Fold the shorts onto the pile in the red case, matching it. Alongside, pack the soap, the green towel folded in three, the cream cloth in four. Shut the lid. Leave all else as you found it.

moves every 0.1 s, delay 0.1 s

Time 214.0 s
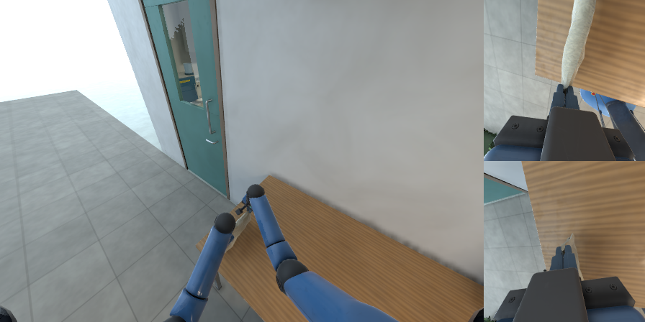C538 R510693383493595529577524441005e538644290 L474693338482597515575524439007e455659258 E500538

hold
R504504499501500501500 L502505496500499502500
R507509497502500502500 L505510493501499503500
R509510496503500502500 L507512491502500503500
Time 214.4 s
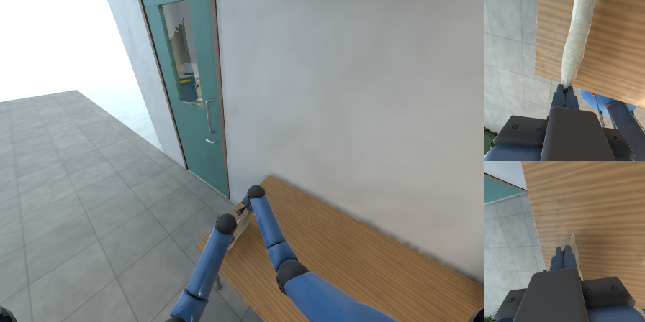C538 R511694382492595530577525442005e540646288 L475694337479597516575526440007e455659257 E500538

R511509494503500502500 L508510491
R512507493502500503500 L509508490501500502500
R513506492502500503500 L510508489501500503500
R514506491502500502500 L511508488502499503500
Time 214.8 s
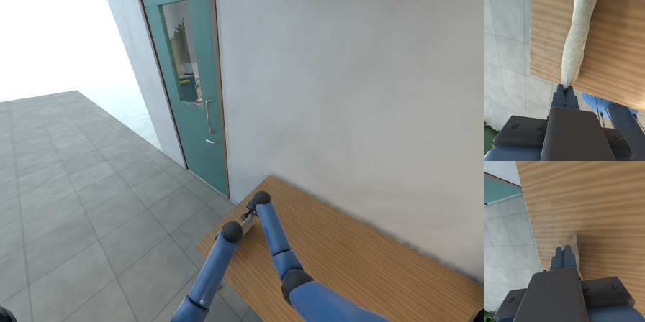C538 R516698379487594532576530443005e543650283 L479698333476595519574530440007e455660254 E500538

R515507491503500502500 L512508487
R515509491503500502500 L512510488501500502500
R514511491502500502500 L512512488501500503500
R513513491501500502500 L511514488501500503500
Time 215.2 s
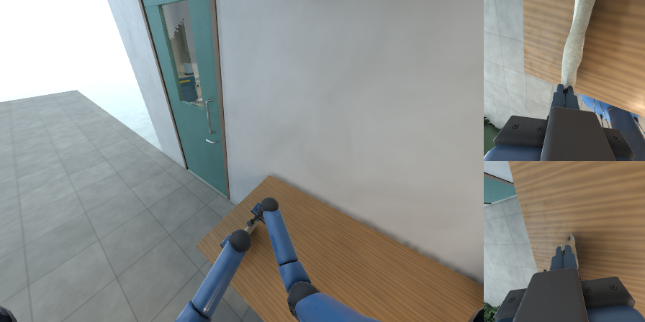C538 R521702374484593534575534444005e547653276 L485701329473594521573534441007e456660252 E500538

R514514492502500502500 L510516489501500502500
R513515492502500502500 L510517489501500502500
R513515492502500502500 L511516489501500502500
R513515493502500503500 L510516489501500502500
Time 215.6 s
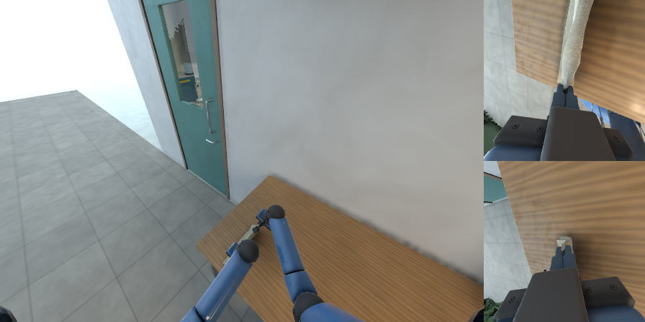C538 R526708370481592535574537444005e550656270 L490708324471593524572538442007e456660250 E500538

R512515493 L509517489501500502500
R511515494501500502500 L509517490501499502500
R511515494502500502500 L508516491501499502500
R511513495502500502500 L507515491
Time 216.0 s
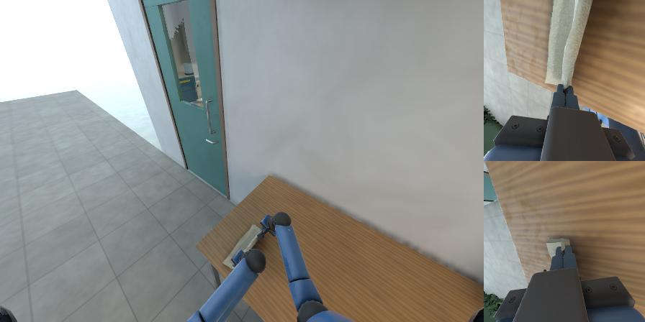C538 R531714367477590536573541445005e552657266 L494714321468591526571541443007e457660249 E500538

R510512494502500502500 L507514491500500502500
R510512495 L507513491501500502500
R510512495502500502500 L507513491501500502500
R510511495 L507513491500500502500
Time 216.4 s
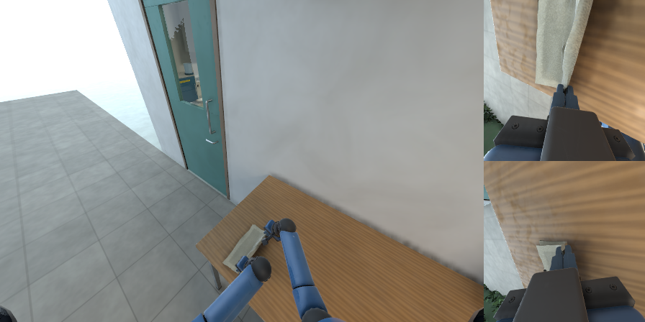C538 R534720364474589537572544446005e553658263 L498719318466590528570544444007e458660249 E500538

R510509496502501502500 L506511492500500502500
R506505499 L503507495
R503502500501500500500 L500504497500499501500
hold
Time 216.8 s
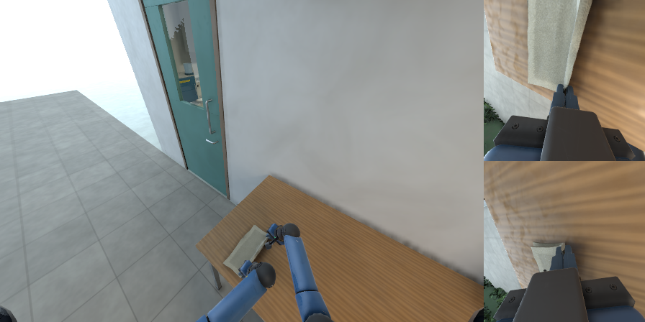C538 R537722362472588538571546447005e554659261 L500722316464589528569546444007e460660249 E500538

hold
R502499502501501499511 L499500498499500500510
R502497502501501499519 L499499498499500500518
R503497502 L499499497
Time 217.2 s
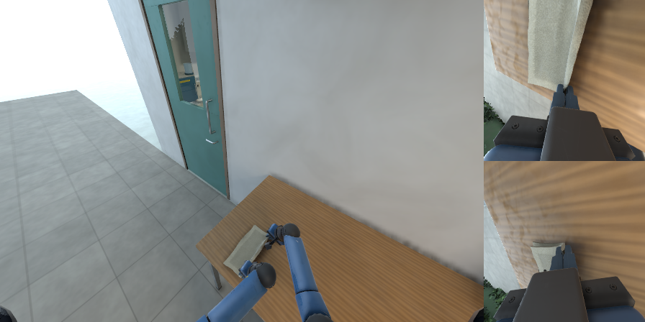C538 R537722362473588538571545446005e554659260 L500722316465589528570545444007e460660249 E500538

R503497501501500500521 L500499497499500500520
R505497499500501499500 L502499496
R505498495499501498500 L505497496499500498500
R506497494497500496500 L507497495497500496500
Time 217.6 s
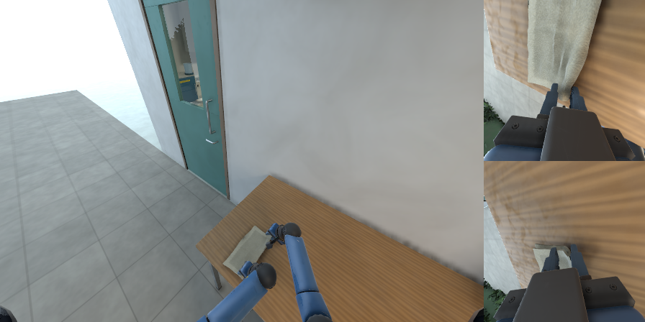C538 R539720361474589538572544446026e554659259 L501721315466590527570544444027e459660249 E500538

R507496494495500494500 L507496494494500494500
R507494495494501492500 L507495494493500492500
R507493495493501491504 L507493494493500491504
R505489496493501491500 L505489496493500491500
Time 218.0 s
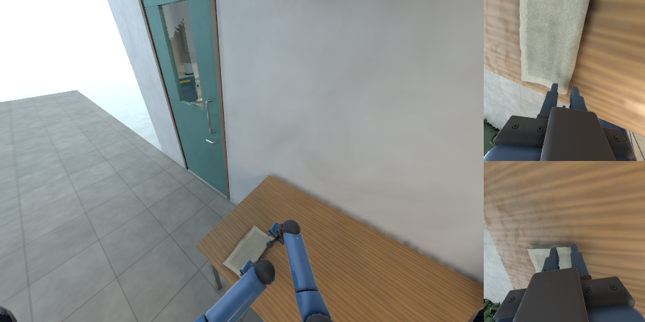C538 R542718359485594530575531442026e554659261 L504718312476595519574530440027e458660249 E500538

R503485497494501491512 L503485498493500492512
R500481500494501491500 L500482500493500492500
R498481501495501492500 L498481502494500493500
R498487502497501495500 L498488501
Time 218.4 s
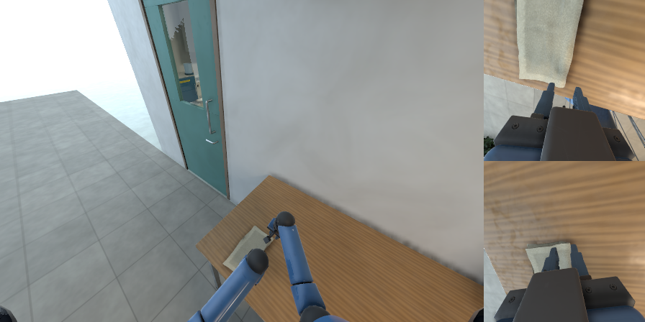C538 R542710359498597523578516439026e552657266 L505710312488599509577515438039e457660249 E500538

L499497500499500499500
L500501500
hold
hold
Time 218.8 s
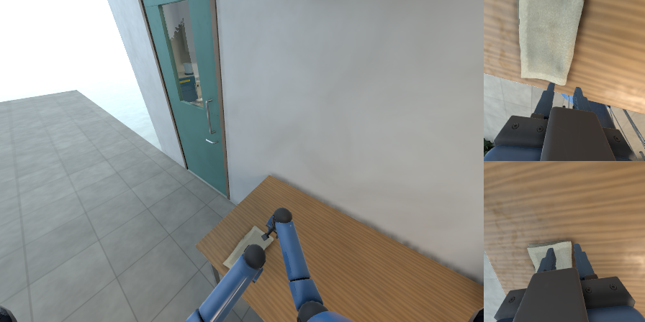C538 R542709359500598521578514438038e551657267 L505709312489599508577514438039e457660249 E500538

hold
R502499497500495499500 L495498505499505499503
R504497494499491498505 L490495510498510497504
R505496493498490498500 L489494512497511496500
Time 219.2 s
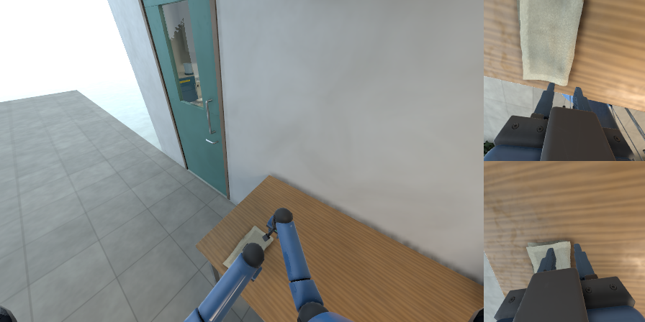C538 R543708357499598521582512444038e552657266 L502708314492599507572511432039e456660250 E500538

R505495493498489498507 L489494512497512496507
R504496493498489498500 L490494513497512496500
R504496493498489498500 L490494513497512497500
R503496493498489498500 L490494513497513497500
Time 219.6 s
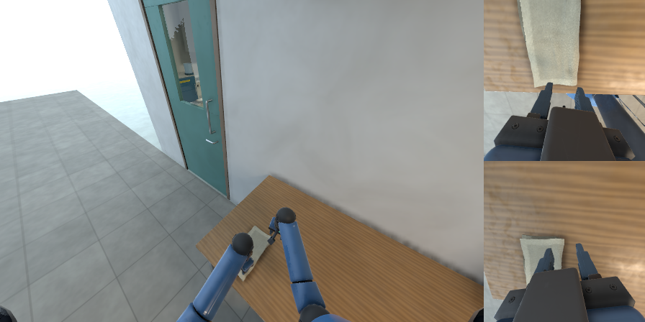C538 R545705355499598518590508458045e552658265 L498705320499600503559504419046e455660252 E500538

R502496492498489498505 L490495513497513496505
R501496492499488498500 L491496513497513496500
R501497493498488497503 L491496513497514496500
R500498493498488497500 L491496514497514496500
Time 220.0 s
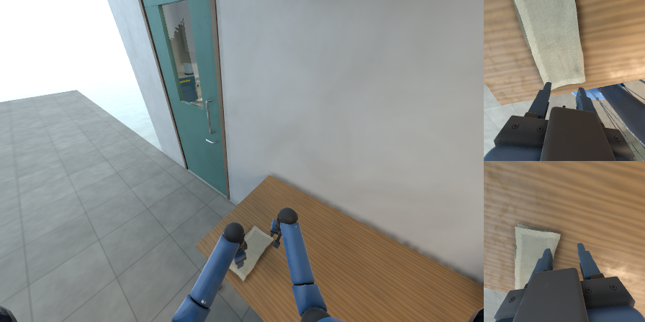C538 R546704351500599515597504474053e552658264 L494703326505600498541496409051e456659256 E500538

R499499493498487498500 L492497515497514495505
R498499494498487498500 L493499514497515495500
R497500494498487498504 L493499514497515495500
R496501493498486498500 L493500515498514494500
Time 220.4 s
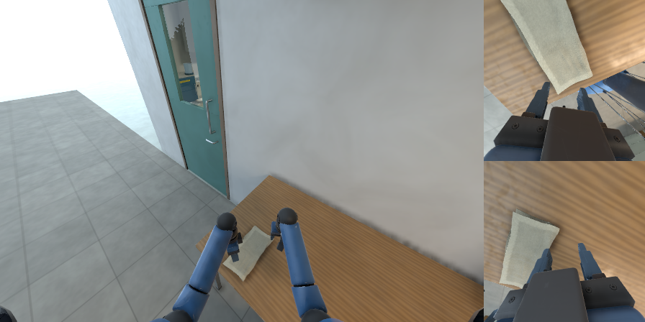C538 R545703348500599513600501494057e552658263 L490701332512599491519489402056e456658263 E500538

R494501493498485499500 L494500516499514492503
R492500494498485500500 L495501517499514492500
R492500493498486500503 L495501519499514492500
R491501493498486500500 L496500519500514491500
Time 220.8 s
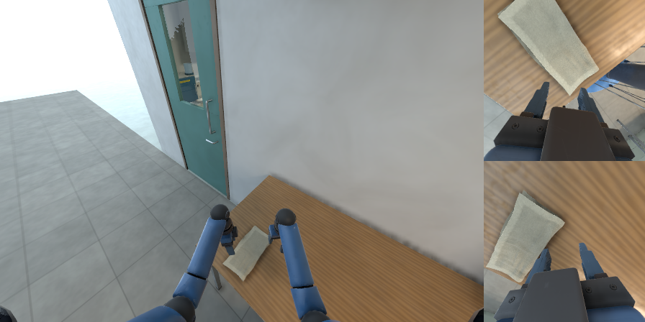C538 R542703345499600510599500517060e552659262 L488701340521597486496487401059e455655271 E500538

R490501493498485500500 L497500519500514491503
R489501492498485499500 L498501518499514492500
R489501492498486499500 L499501517499513493500
R488501492498487500500 L501501515500513493500
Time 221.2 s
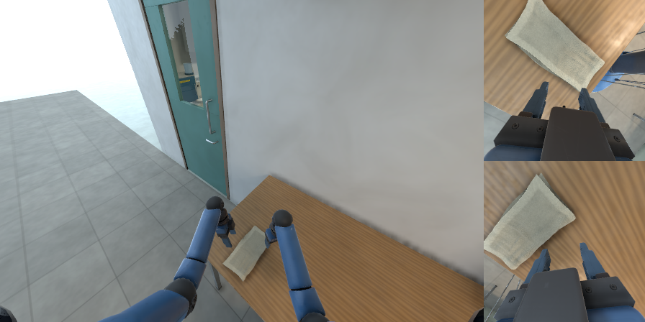C538 R537703342498600506592499538060e551659261 L487701348530593480474487404062e455651281 E500538

R488500492498487500504 L502501514500513492500
R488500492498487500500 L503501512499512492500
R488501493498487500500 L504501510499511493503
R487502494499487500500 L506503507500509493500
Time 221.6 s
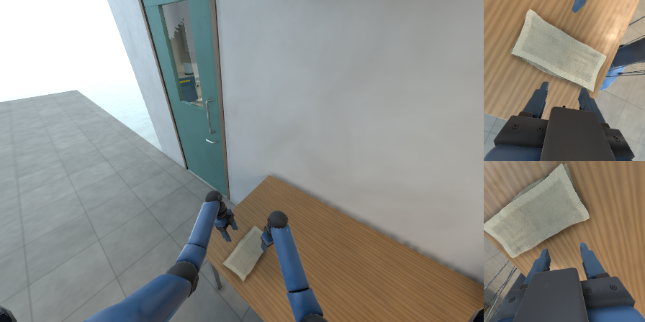C538 R532703339497600503583501556061e550659260 L488702353536589472455490411062e455645290 E500538

R486503494499487499500 L509505505501507493500
R483506495499488499500 L512508502501506493500
R481508497499488499500 L515511499500504494500
R480510498499487498500 L517513497500503494500
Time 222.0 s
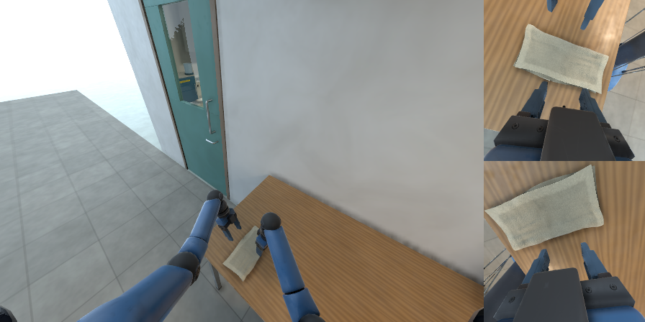C538 R525705337498600501571500571064e548659261 L493705354542585469446496416065e456642295 E500538

R480510498499488498500 L517513497501503494500
R487507499 L511509498501502496500
R496503499500498500500
hold
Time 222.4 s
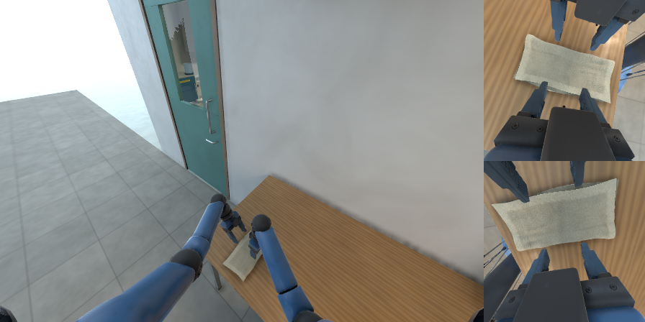C538 R519708336500600500562500578064e546658262 L498708353546583468444500417065e457641295 E500538

L500500499500500500500
L500501499
R500506500e500505500 L500506500e500505500
R500514500e500513500 L500514500e500513500
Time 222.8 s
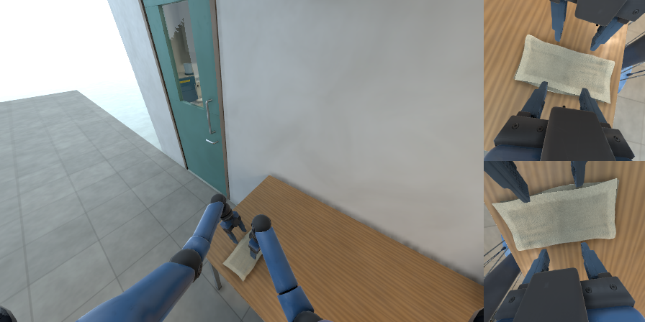C538 R519708336500600500562500578064e546658262 L498709353546583468444500417065e457641296 E500538

R500521500e500519500 L500521500e500519500
R500523500e500521500 L500524500e500520501
R500522500e500521500 L500522500e500520501
R500517500e500520500 L500517500e500521499
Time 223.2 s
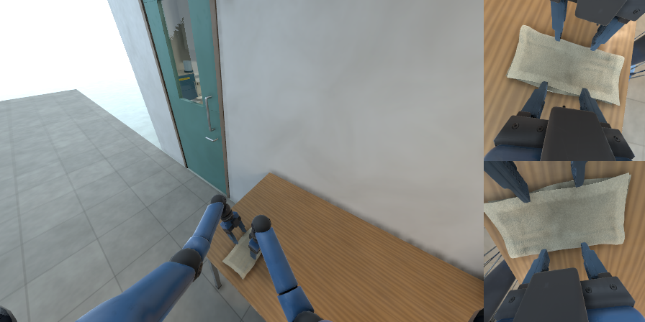C538 R519709336500600500562500578064e547658261 L498710353546583468443500417065e457641296 E500538

R500509500e500512500 L500509500e500513499
hold
hold
hold
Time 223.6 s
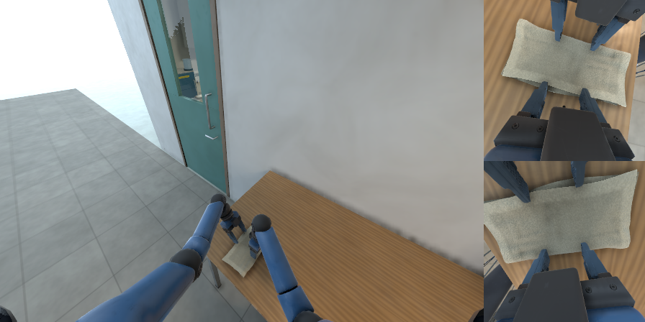C538 R519707336500600500562500578064e546658262 L498708353546583468444500417065e457641295 E500538

hold
L500501500500501500500
R500505500 L501504499500507500500
R499509501500500501500 L502508498500514500500
R499508501 L503509496500511500500
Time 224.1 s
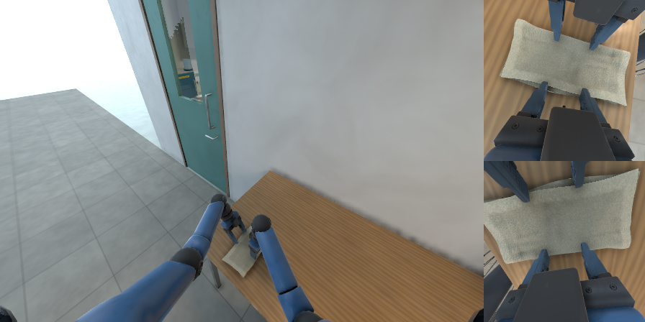C538 R519709336500600500562500578064e547658262 L498710353544583465438500422065e459637300 E500538

R500507500 L504509496
R500506500 L503508496500501500497
R499505500 L502507496500501500490
R500504500 L502507496500500501497
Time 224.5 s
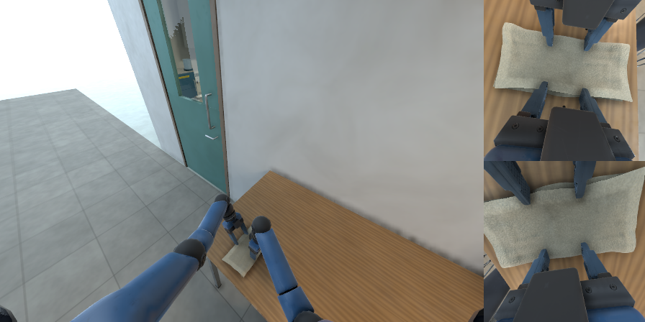C538 R519711337499600500562500578064e547658262 L499712353542583463432501427065e460635302 E500538

L501506497499500501500
R501504500 L499505498498500501509
hold
L500506498
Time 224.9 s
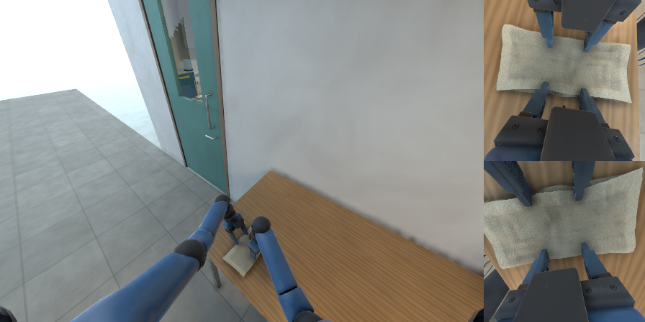C538 R519711337500600501562500578064e547658262 L500712353542583463432501427063e460636301 E500538

R500504499499500500490 L500505498499500501492
R501504499499500500490
R501504500499500500490 L501506498
hold
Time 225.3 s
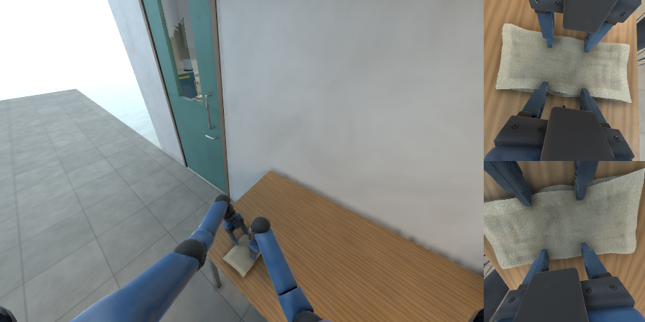C538 R519712337500600500562500578062e547658262 L500712352542583463432501427063e460636301 E500538

R500503500 L500505498
R500503500500500500504 L499505497499500501503
R500503500
hold
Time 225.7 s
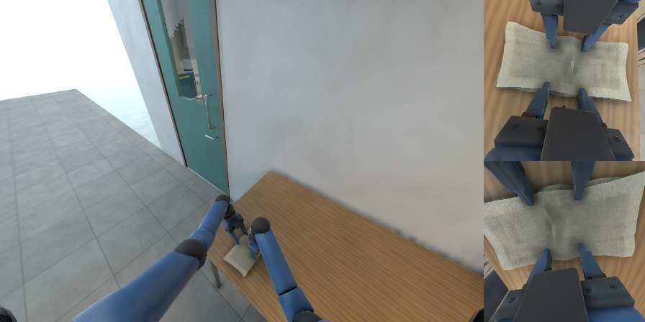C538 R519712337500600500562500578055e546658262 L500712352542583463432501427056e460636301 E500538

R500503500499500500491 L500506497499500501495
R499504499 L499506497499500501490
R499504498500500500490 L498506496499500501490
R498504498 L497506495499500501490
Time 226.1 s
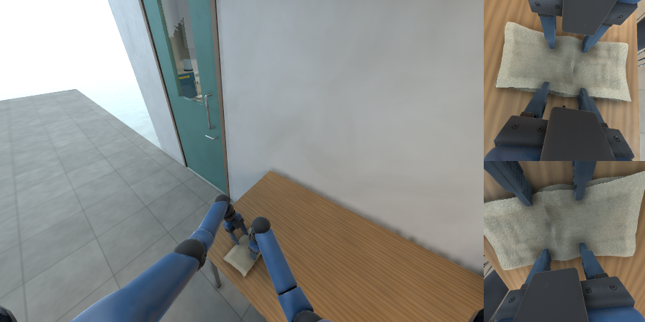C538 R519712337500600500562500578058e546658262 L500712352542583463432501427051e460636301 E500538

R497504497500500500490 L497506494499500501490
R497504497499500500490 L497506494499500501490
R497504497499500500490 L496506495499500501490
R497504497 L496506495
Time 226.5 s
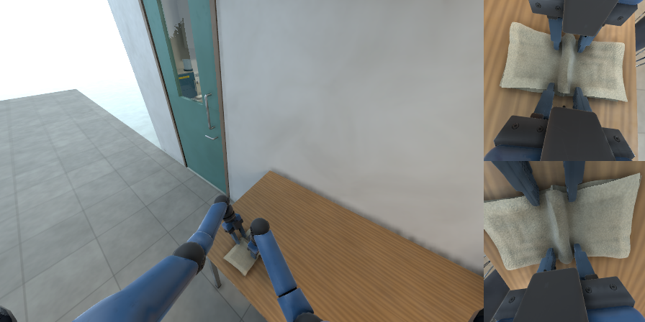C538 R517712336500600500562500578033e546659261 L499712351542583463432501427033e459638299 E500538

R498504497500500500493 L497506495499500501494
R497504497 L496506494
R497504497499500500494 L496506494499499501494
R497504496 L496506494
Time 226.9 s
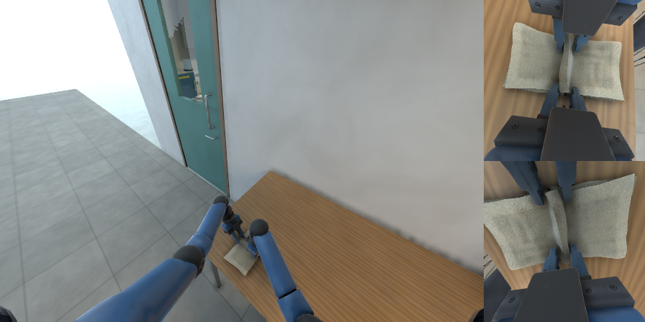C538 R516712335500600500562500578021e546659261 L498712350542583463432501427021e458640297 E500538

R497504497499500500493 L496506495499500501493
R497504497 L496506495
R497504497500500501492 L496506495499500501493
R497504496500500501492 L496506495499500501493
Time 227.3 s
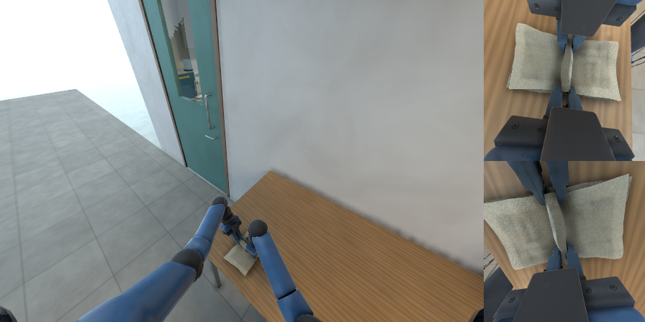C538 R515712333500600500563500578010e546659260 L497712349542583463432501427010e457641295 E500538

R497504496499500500495 L496506495499500501495
R498504497499500500495 L496506495499500501495
R498504497
L497506496
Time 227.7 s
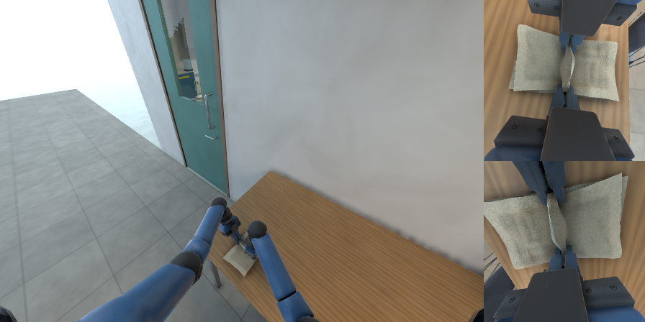C538 R515712332499600500563500578009e546659259 L496712348542583462432501427008e457642294 E500538

hold
hold
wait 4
R500503499 L499504498
R500498499e500493500 L499500498e500494499
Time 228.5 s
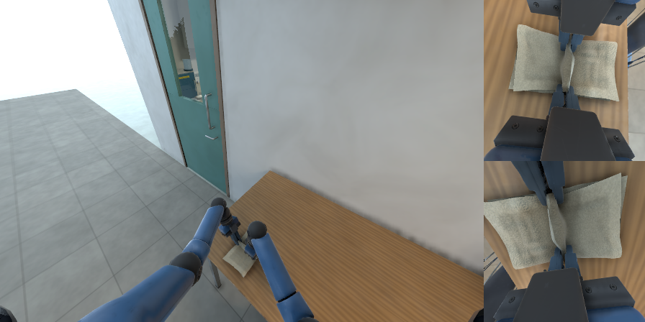C538 R514712332499600500563500578009e546659259 L496712347542583462432501427008e457642294 E500538

R500490499e500485500 L499492498e500486499
R500483499e500480500 L499483499e500480499
R500477499e500479500 L500476500e500480498
R500475499e500479501 L500474500e500481498
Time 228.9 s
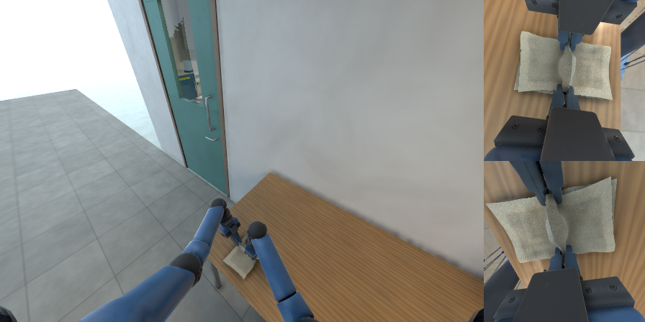C538 R514712331499600500563501578008e547659258 L495712347541583462432500427008e457643293 E500538

R500478500e500480501 L500478499e500481499
R500481501e500480500 L500481500e500480500
R500481501e500480500 L500482500e500480500
R500482500e500480500 L500483500e500480500
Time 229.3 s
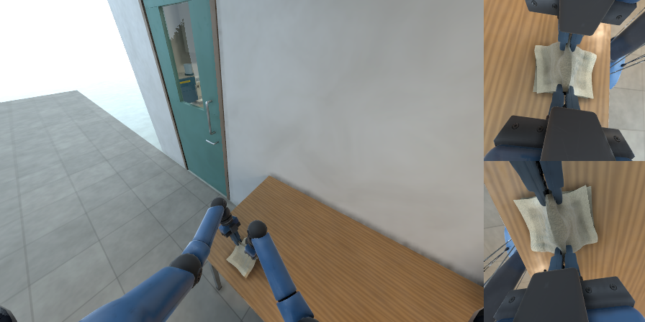C538 R514711332499600500563501578008e546659258 L495711346541583462432500427008e457643293 E500538

R500482499e500480500 L500482500e500480500
R500482499e500480500 L500481500e500480500
R500481500e500480500 L500480500e500480500
R500481500e500480500 L499481500e500480500
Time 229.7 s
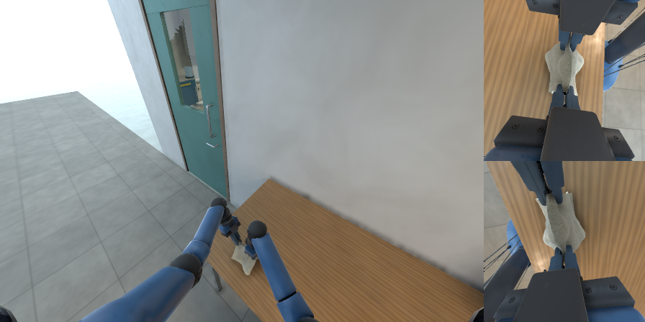C538 R514711332499600500563501578008e546659259 L495711347541583462432500427008e457643293 E500538

R500481500e500480500 L499482500e500480500
R500482500e500480500 L500482500e500480500
R500485500e500480500 L500484500e500479501
R500489500e500482500 L500489500e501480502
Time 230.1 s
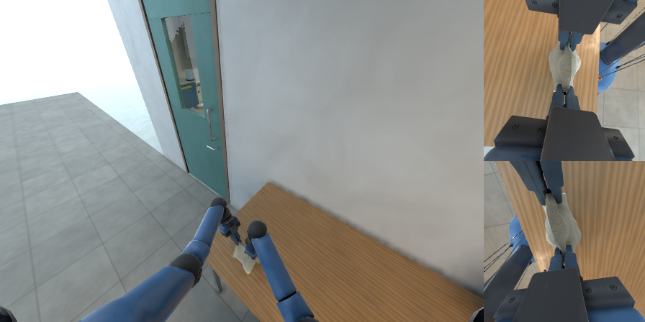C538 R514712332499600500563501578008e546659259 L495712347541583462432500427008e457643293 E500538

Re500490500 Le500489501
R500500499 L500500500
hold
hold
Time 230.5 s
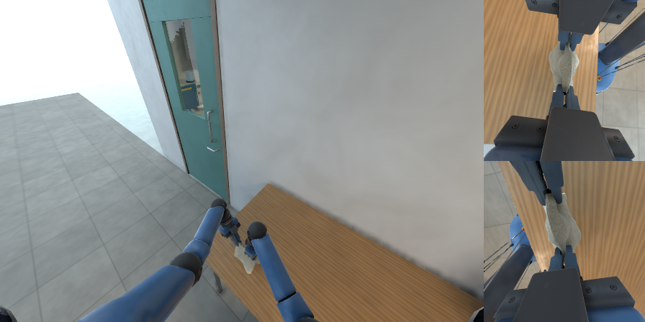C538 R514713332499600500563501578008e546659258 L495713347541583462432500427008e457642293 E500538

hold
hold
hold
hold
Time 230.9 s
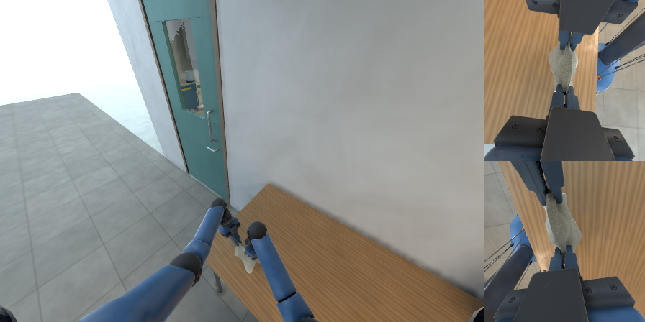C538 R514713332499600500563501578008e546659258 L495713347541583462432500427008e457642293 E500538

hold
hold
hold
hold
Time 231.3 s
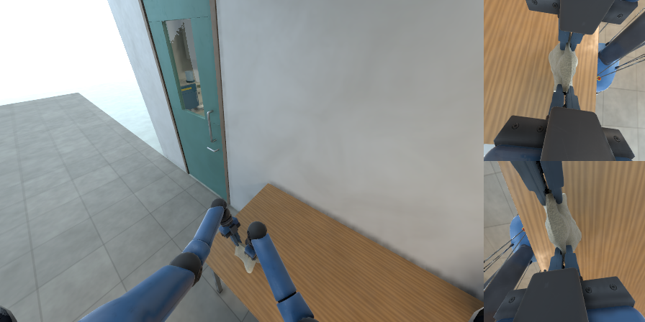C538 R514713332499600500563501578008e546659258 L495713347541583462432500427008e457642293 E500538

hold
hold
hold
hold
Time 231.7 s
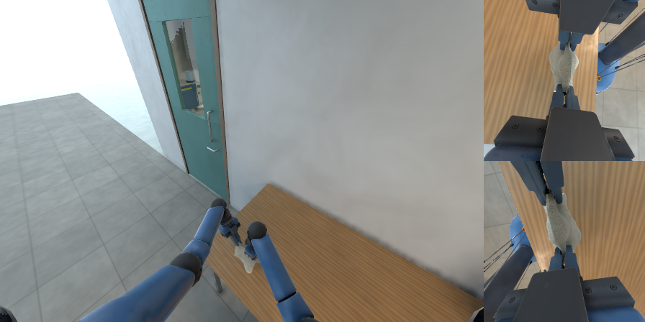C538 R514713332499600500563501578008e546659258 L495713347541583462432500427008e457642293 E500538

hold
hold
hold
hold
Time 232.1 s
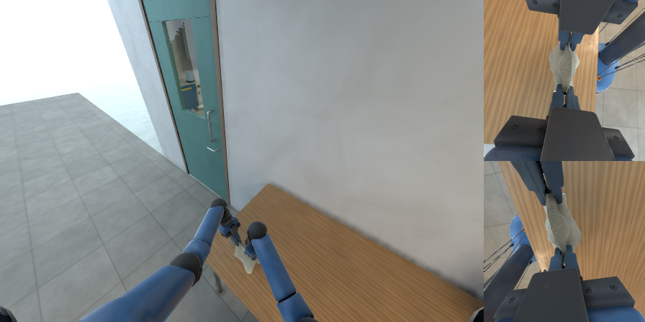C538 R514713332499600500563501578008e546659258 L495713347541583462432500427008e457642293 E500538

hold
R501498505501496499500 L499497503501496499500
R502494510502493498500 L498494505502493499500
R502493512503491498500 L498493506503492498500
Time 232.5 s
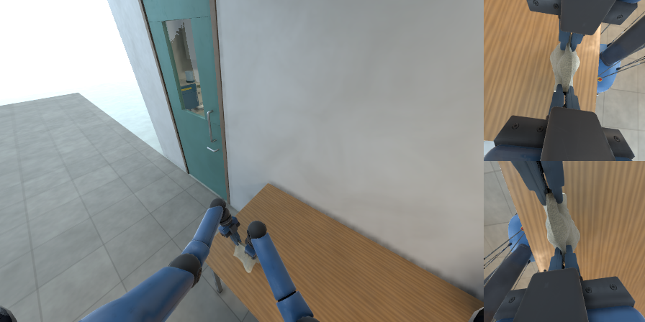C538 R515712334500600501559499581008e546659260 L495712348544583465436502423008e456644291 E500538

R501493513503491498500 L498494506503491498500
R501493513503491498500 L497493506503490498500
R502492513503490498500 L497493506503490498500
R502492514504489498500 L498493507503490498500
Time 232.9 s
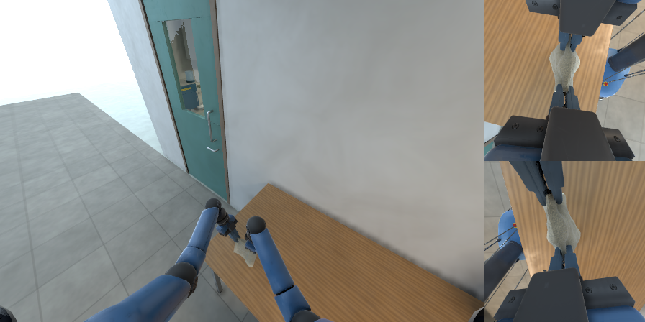C538 R515709339503600506547494588008e545658263 L494709350550583476447507415008e453648286 E500538

R502492515504489498500 L499492507504490498500
R502492516504489498500 L498492507504489498500
R501491516505489498500 L498491508504489498500
R501491517505489498500 L498491508504488498500
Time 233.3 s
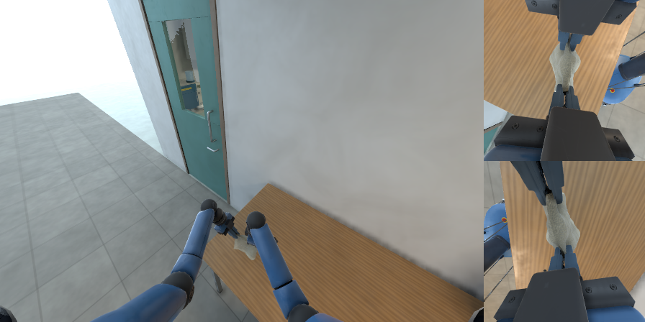C538 R516705346504599512531487594008e544657266 L493705354555583489461513409008e452651281 E500538

R501491517504488499500 L499491508505488499500
R501490517504488499500 L499491507505488499500
R500490517505488499500 L499491507504488499500
R500491517505488499500 L499491508504488499500
